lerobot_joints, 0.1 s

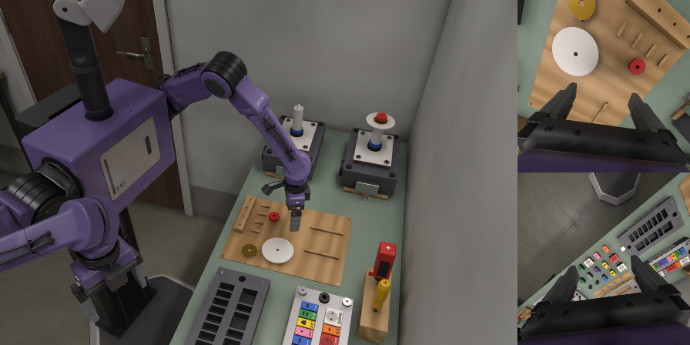R joints 159 79 48 123 64 134 -170, 369 -329 373, 0 0 -100, 29 96 0, 94. L joints 131 -13 -11 105 43 -37 14, 483 263 94, -1 1 -100, -53 85 1, 94. Torso joints 781. Base. Camera 814 -606 1092, -35 66 -66, 88 47 1
{"right_j1.pos": 159.3, "right_j2.pos": 78.7, "right_j3.pos": 48.0, "right_j4.pos": 122.7, "right_j5.pos": 64.4, "right_j6.pos": 134.2, "right_j7.pos": -170.1, "right_grip.pos": 100, "left_j1.pos": 130.7, "left_j2.pos": -13.3, "left_j3.pos": -11.3, "left_j4.pos": 104.9, "left_j5.pos": 43.0, "left_j6.pos": -36.7, "left_j7.pos": 14.3, "left_grip.pos": 100, "t1.pos": 780.7, "forward.pos": 0.0, "left.pos": 0.0, "turn_left.pos": 0.0}

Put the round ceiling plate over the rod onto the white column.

{"right_j1.pos": 159.3, "right_j2.pos": 78.7, "right_j3.pos": 48.0, "right_j4.pos": 122.7, "right_j5.pos": 64.5, "right_j6.pos": 134.3, "right_j7.pos": -170.1, "right_grip.pos": 100, "left_j1.pos": 124.3, "left_j2.pos": -15.5, "left_j3.pos": -6.2, "left_j4.pos": 96.5, "left_j5.pos": 37.3, "left_j6.pos": -35.5, "left_j7.pos": 27.5, "left_grip.pos": 100, "t1.pos": 780.5, "forward.pos": -0.1, "left.pos": 0.0, "turn_left.pos": 0.0}
